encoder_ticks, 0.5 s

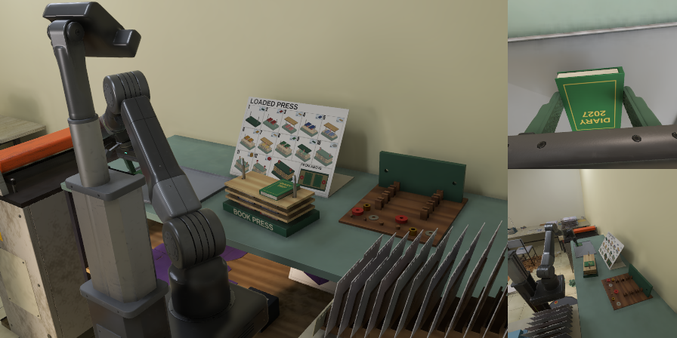R joints -69 53 58 -15 64 76, 400 576 72, 25 0 -97, 0 100 0, 73. Torso joints 422. Base. Camera -685 -765 760, 73 56 -39, 59 -81 -7
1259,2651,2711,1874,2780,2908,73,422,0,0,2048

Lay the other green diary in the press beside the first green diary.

1320,2492,2869,1875,2777,2876,64,422,0,0,2048
